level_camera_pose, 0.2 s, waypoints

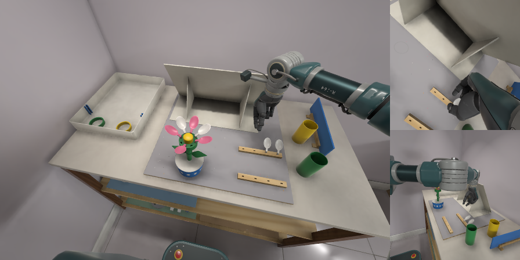R 234 453 385, -5 81 -59, 9 59 80, 10, tips 15 29 124, 15 64 126, 6 43 74, -10 40 66, -22 39 59. Base. Camera 579, 0 78 63, 100 0 0
R559613346495581441509559580010t500500500i500500500m500500500r500500500l500500500 B500500500

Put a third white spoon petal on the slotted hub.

R569620347490582444514557581009
